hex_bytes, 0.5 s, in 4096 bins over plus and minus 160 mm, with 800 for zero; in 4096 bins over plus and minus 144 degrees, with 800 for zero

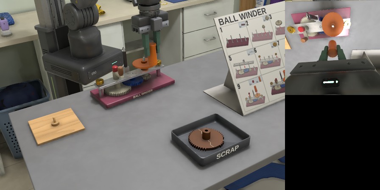R 4 387 996, 0 100 -1, 84 0 54, 28. Camera 543, -3 48 87, 100 7 0

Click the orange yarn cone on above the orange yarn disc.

AEF85471D800800800FF9
